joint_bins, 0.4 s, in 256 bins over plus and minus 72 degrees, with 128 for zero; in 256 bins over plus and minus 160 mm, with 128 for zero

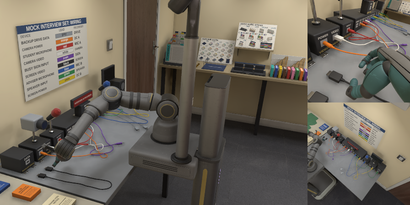R joints -16 78 57 76 78 -98 6, 484 280 51, 54 5 -84, 8 -100 0, 18, tips 14 18 90, 14 61 92, 6 37 62. Torso joints 578. Base. Camera -294 1217 806, 31 -88 -36, -94 -34 4

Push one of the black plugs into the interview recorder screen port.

125 133 125 115 126 132 121 58 128 128 128 128 128 128 128 128 128 128 128 128 128
